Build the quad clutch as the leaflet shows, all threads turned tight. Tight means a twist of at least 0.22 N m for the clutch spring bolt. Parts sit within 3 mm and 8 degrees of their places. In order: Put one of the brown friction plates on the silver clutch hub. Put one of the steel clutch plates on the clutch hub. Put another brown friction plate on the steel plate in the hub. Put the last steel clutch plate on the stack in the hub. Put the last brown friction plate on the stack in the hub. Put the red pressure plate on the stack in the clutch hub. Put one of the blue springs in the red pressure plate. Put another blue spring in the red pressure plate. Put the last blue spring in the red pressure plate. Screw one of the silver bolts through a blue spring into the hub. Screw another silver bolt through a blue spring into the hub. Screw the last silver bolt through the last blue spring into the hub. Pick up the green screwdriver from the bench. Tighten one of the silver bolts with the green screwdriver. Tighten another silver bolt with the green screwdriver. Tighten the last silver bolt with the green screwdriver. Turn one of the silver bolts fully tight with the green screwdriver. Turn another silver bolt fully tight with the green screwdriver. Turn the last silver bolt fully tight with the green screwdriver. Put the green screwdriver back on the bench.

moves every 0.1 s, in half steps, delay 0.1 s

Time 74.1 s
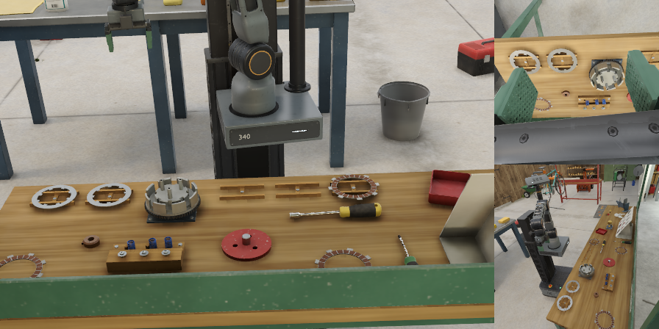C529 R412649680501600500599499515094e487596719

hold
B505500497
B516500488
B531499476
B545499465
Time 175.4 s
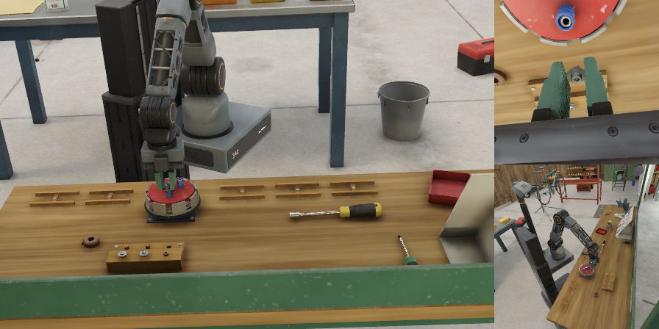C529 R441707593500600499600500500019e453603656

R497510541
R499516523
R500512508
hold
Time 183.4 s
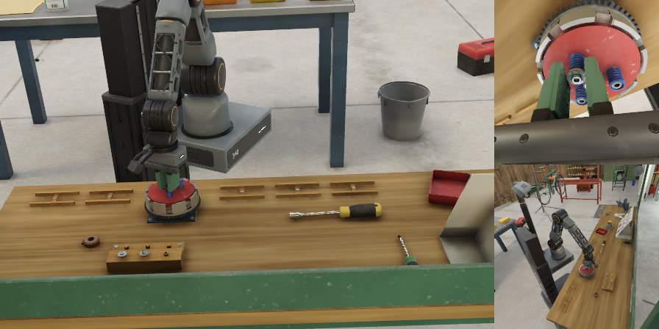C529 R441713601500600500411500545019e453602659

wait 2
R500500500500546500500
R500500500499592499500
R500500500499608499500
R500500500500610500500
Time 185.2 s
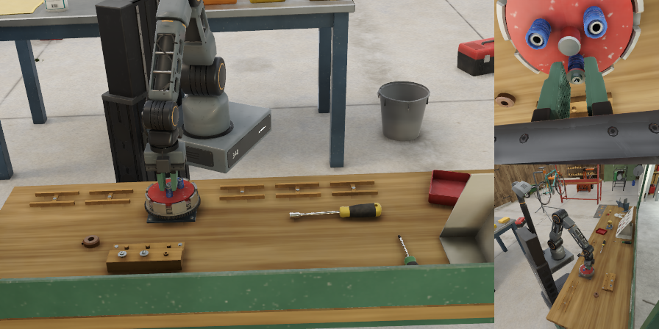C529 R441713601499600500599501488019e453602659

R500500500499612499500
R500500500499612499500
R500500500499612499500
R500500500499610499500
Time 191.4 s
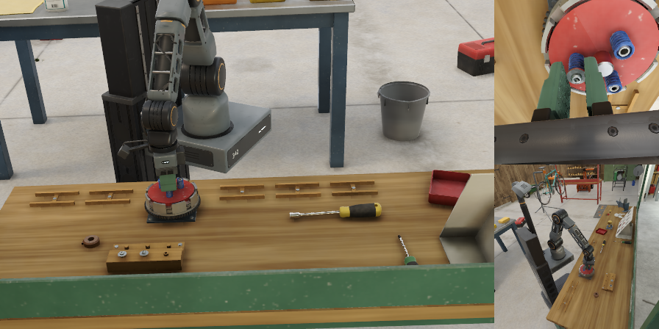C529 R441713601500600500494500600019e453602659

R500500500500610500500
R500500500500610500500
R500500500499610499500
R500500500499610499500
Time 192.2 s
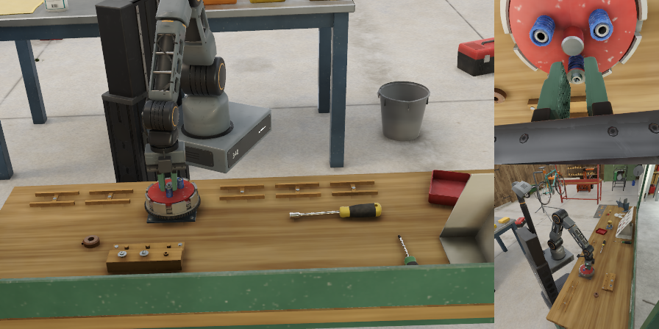C529 R441713601499600500599501488019e453602659

R499500499499610499500
R499500499499610499500
R499500499499612499500
R499500499499612499500
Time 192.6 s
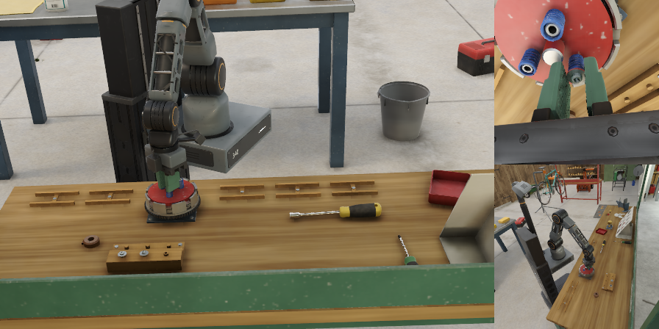C529 R441713601499600500559501419019e453602659

R499500499499610499500
R499500499499610499500
R499500499499612499500
R500500500500612500500
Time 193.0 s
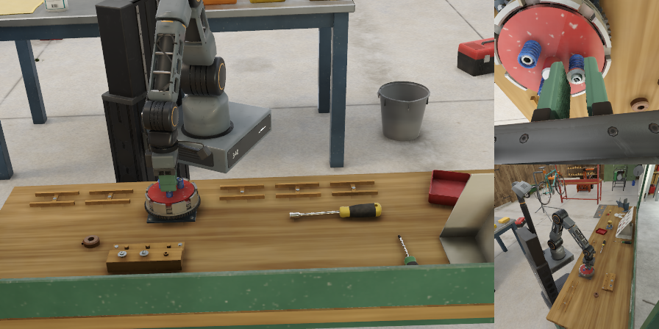C529 R441713601500600500480500402019e453602658

R500500500500610500500
R499500501500612500500
R499500501499610499500
R499500501499612499500
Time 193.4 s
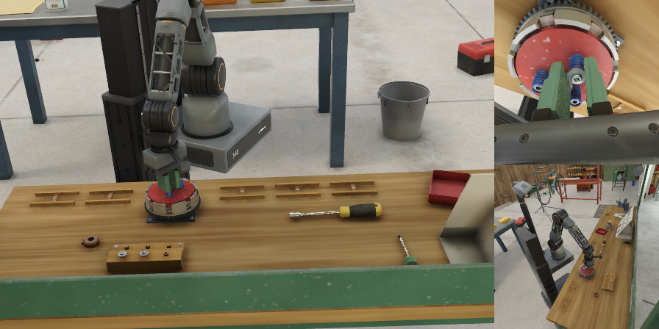C529 R441713601500600500415500447019e453602659

R499500501500604500510
R499500501501566499507
hold
R500500500500504500500
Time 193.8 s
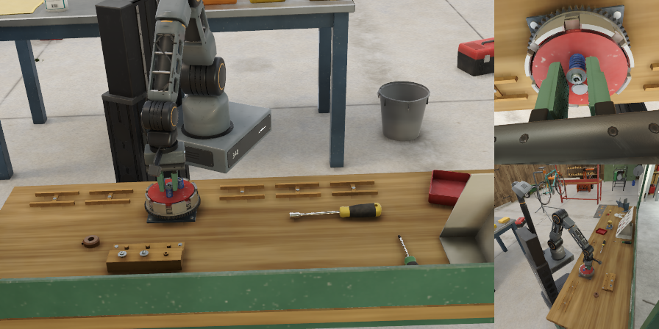C529 R441714601501600500400501494026e453602659

R501500499500492500500
R500500500500454500500
R500500500501412501500
R500500500500392503500
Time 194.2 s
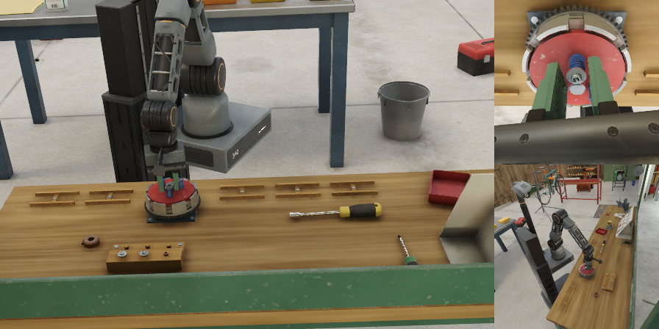C529 R441714601501600500404501472026e453602659

R500500500499390501500
R500500500500390500500
R500500500501390501500
R500500500501388501500
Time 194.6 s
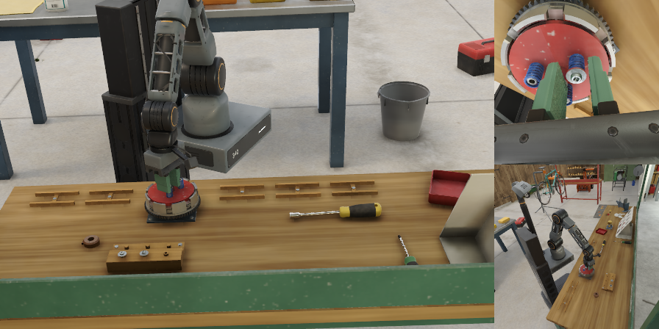C529 R441714601500600500464500407026e453602658

R500500500500388500500
R500500500500388500500
R500500500500390500500
R500500500501390501500
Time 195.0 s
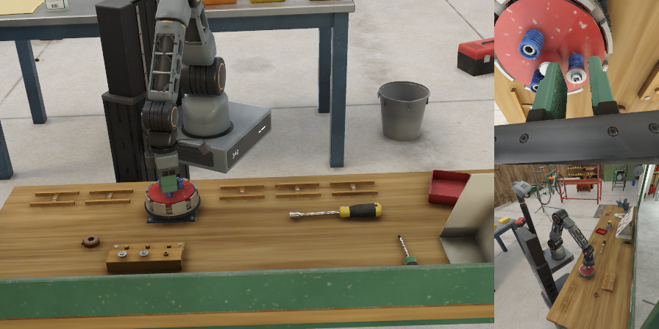C529 R441714601500600500535500406026e453602658

R500500500501388501500
R500500500500388500500
R500500500500390500500
R500500500500388500500
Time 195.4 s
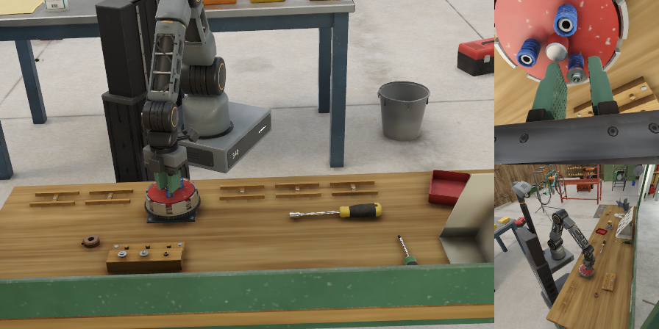C529 R441714601500600500596500471026e453602658

R500500500501390501500
R500500500500390503500
R500500500499390501500
R500500500500388500500
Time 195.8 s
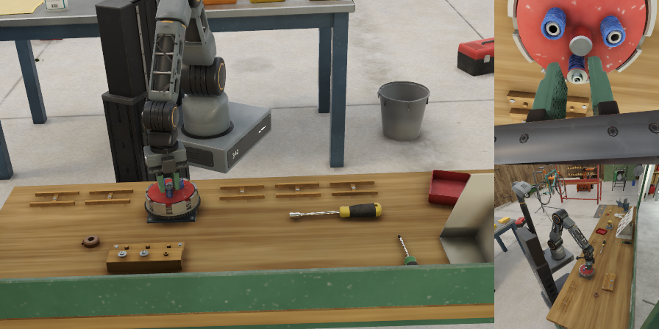C529 R441714601499600500586501551026e453602659

R500500500501390501500
R500500500501390501500
R501500501500388500500
R500500500500388500500
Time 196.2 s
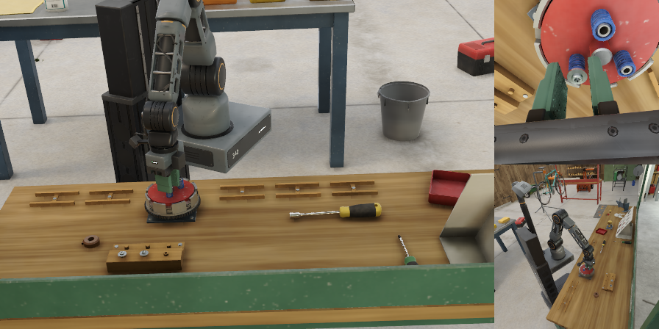C529 R441714601500600500521500598026e453602659

R500498500500390500500
R500500500501390501500
R500500500499390501500
R500500500499388501500
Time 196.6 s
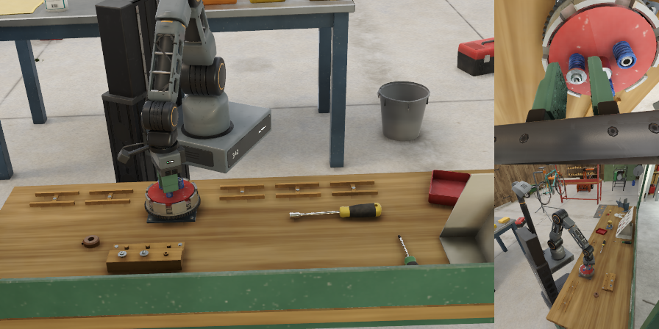C529 R441714601500600500443500582026e453602659

R500500500500396500500
R500500500501434501500
hold
R500500500500496500500
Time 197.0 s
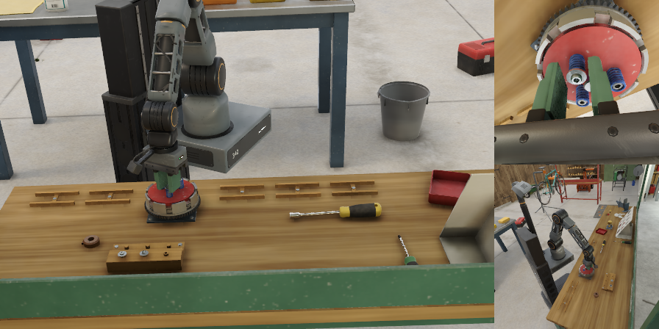C529 R441714601500600500411500545026e453602659

R500500500500500500474
hold
hold
hold
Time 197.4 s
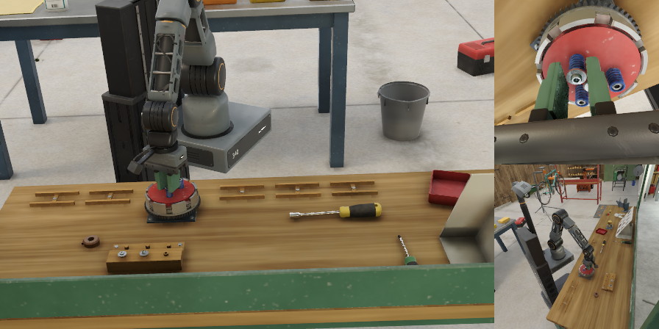C529 R441714601500600500411500545019e453602658

hold
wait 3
R500500500499546499500
R500500500499592499500
R500500500499610499500
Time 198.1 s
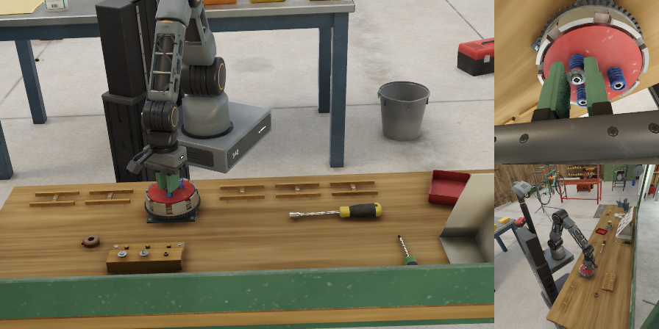C529 R441714601500600499423500564019e453602659

R500500500500610497500
R500500500500610497500
R500500500500610500500
R500500500500612500500
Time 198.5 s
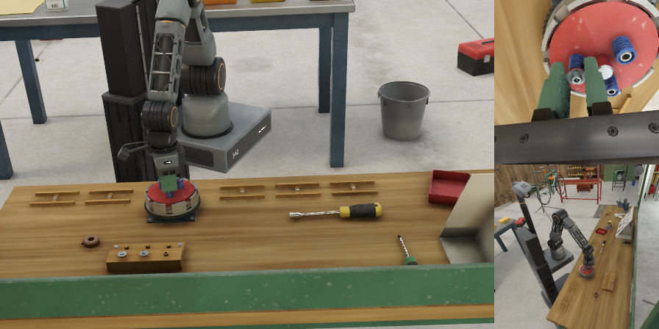C529 R441714601500600500494500600019e453602659

R500500500499610499500
R500500500499610499500
R500500500500612500500
R500500500500612500500
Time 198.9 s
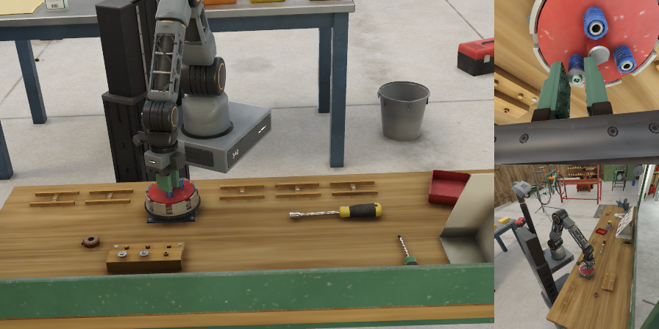C529 R441714601500600500569501573019e453602659

R500500500499612499500
R500500500499610499500
R500500500499610499500
R499500499500610497500
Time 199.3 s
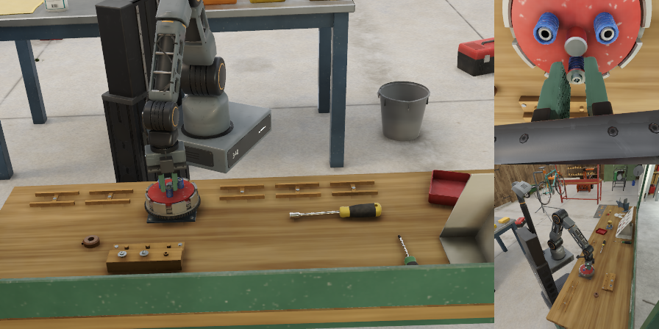C529 R441714601499600500600501499019e453602659

R499500499500612497500
R499500499500610500500
R499500499500612500500
R499500499499612499500
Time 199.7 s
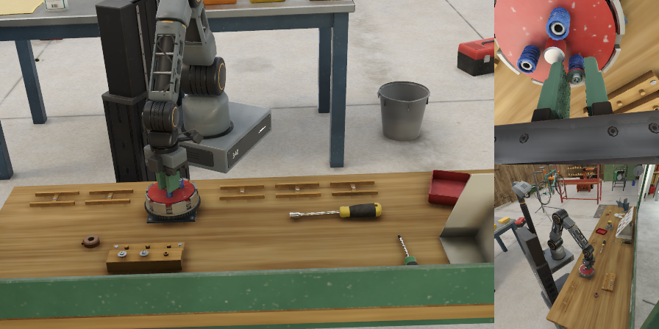C529 R441714601499600500568501426019e453603658

R499500499499612499500
R499500499499612499500
R499500499499612499500
R500500500500612500500
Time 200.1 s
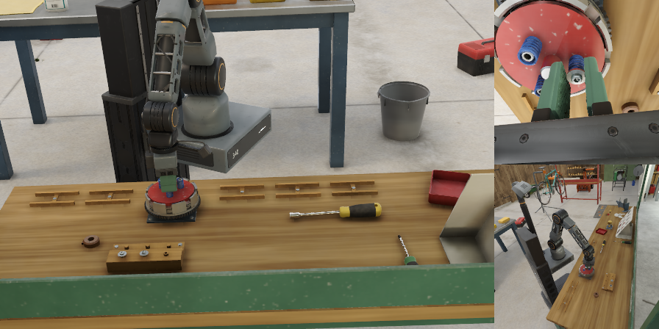C529 R441714601500600501492501400019e453603658

R500500500500610500500
R499500501500612500500
R499500501499610499500
R499500501500610500500
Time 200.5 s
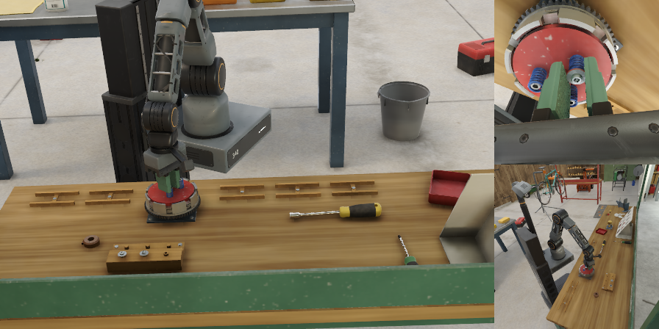C529 R441714601500600500421500439019e453602658

R499500501500604500510
R499500501500564500507
R500500500500526500500
hold
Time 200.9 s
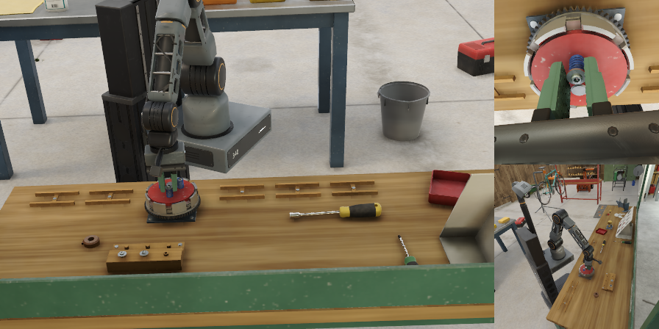C529 R441714601500600500400500494019e453602658

hold
hold
R500500500500492500500
R500500500500456500500
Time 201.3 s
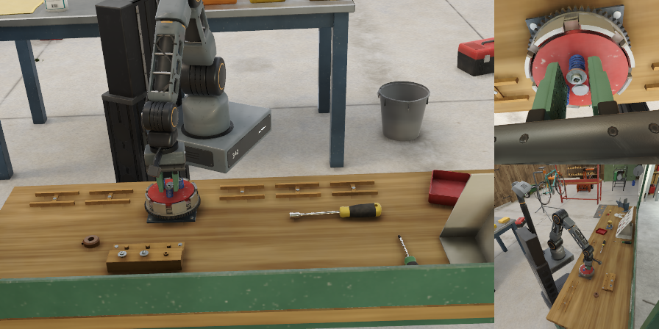C529 R441714601500600500400500494026e453603658

R500500500500416500500
R500500500501396501500
R500500500501394501500
R500500500500392500500
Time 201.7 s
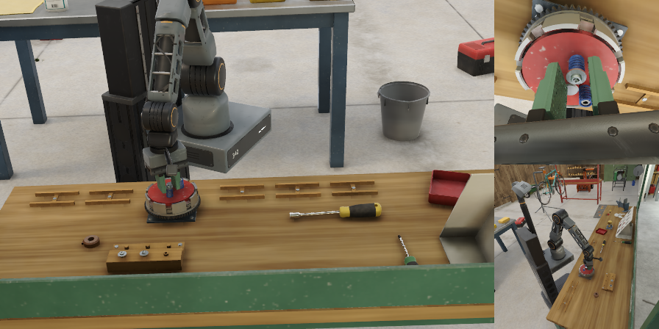C529 R441714601500600500416500446026e453603658

R500498500500392500500
R500498500500392500500
R500500500500394500500
R500500500500392500500
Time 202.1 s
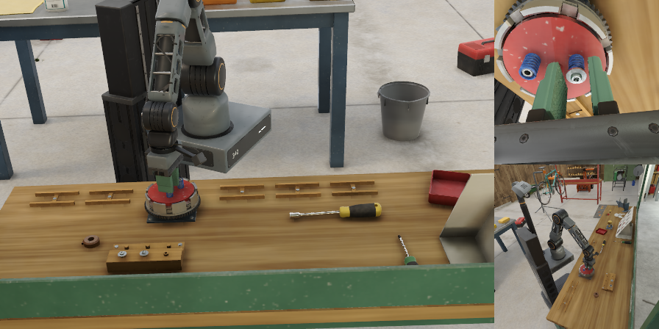C529 R441714601500600500490500401026e453603658

R500500500500392503500
R500500500500392503500
R500500500500392500500
R500500500500392500500
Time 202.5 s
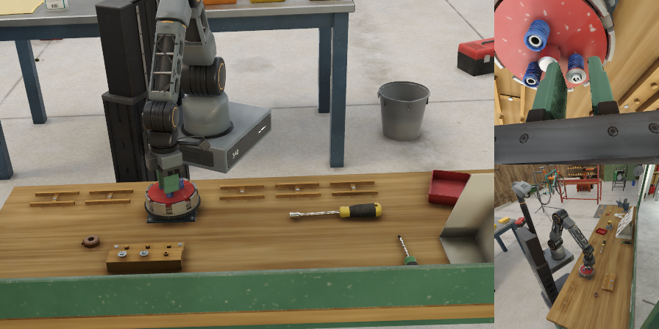C529 R441714601499600500556500417026e453602658

R500500500501392501500
R500500500501394501500
R500500500501392501500
R500500500500392500500
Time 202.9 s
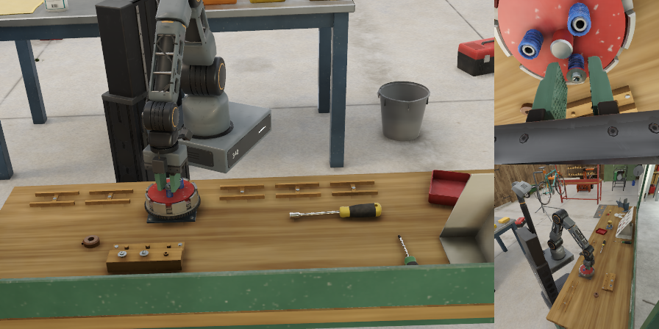C529 R441714601499600500600501492026e453602658

R500500500500400500500
R500500500500438500500
R500500500500476500500
hold
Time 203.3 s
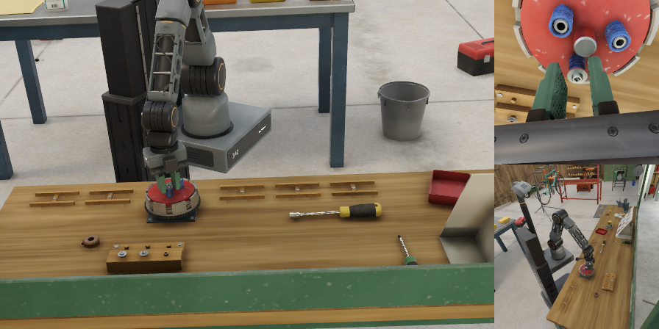C529 R441714601500600500588500548026e453602658

R500500500500500500474
hold
hold
hold
